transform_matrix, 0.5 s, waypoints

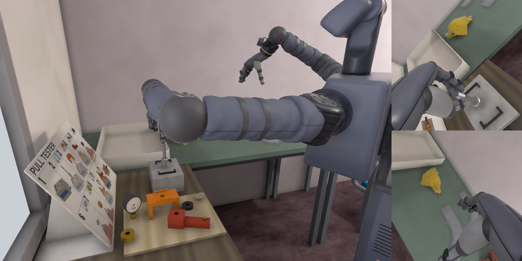R 500 -169 366, 0 0 -100, 100 0 0, 96, tips 15 -12 123, 21 106 124, 4 106 125, -13 107 122, -28 104 102. L 552 318 194, 0 1 -100, -76 65 0, 11, tips 15 -34 124, 24 -60 126, 6 -60 126, -10 -43 63, -22 -39 58. Base. Camera -125 812 505, 68 -66 -32, -70 -71 -1
right matrix: 0.001 1.000 -0.001 0.500 1.000 -0.001 0.000 -0.169 0.000 -0.001 -1.000 0.366; gripper: 0.096; thumb: 0.015 -0.012 0.123; index: 0.021 0.106 0.124; middle: 0.004 0.106 0.125; ring: -0.013 0.107 0.122; little: -0.028 0.104 0.102
left matrix: -0.647 -0.762 0.001 0.552 -0.762 0.647 0.005 0.318 -0.005 0.003 -1.000 0.194; gripper: 0.011; thumb: 0.015 -0.034 0.124; index: 0.024 -0.060 0.126; middle: 0.006 -0.060 0.126; ring: -0.010 -0.043 0.063; little: -0.022 -0.039 0.058
base: 0.000 0.000 0.000

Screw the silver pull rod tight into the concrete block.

right matrix: 0.001 1.000 -0.001 0.500 1.000 -0.001 0.000 -0.169 0.000 -0.001 -1.000 0.365
left matrix: 0.138 -0.990 -0.005 0.552 -0.990 -0.138 -0.001 0.316 0.000 0.005 -1.000 0.194; gripper: 0.010; thumb: 0.016 -0.035 0.124; middle: 0.007 -0.059 0.125; ring: -0.010 -0.041 0.065; little: -0.021 -0.039 0.059
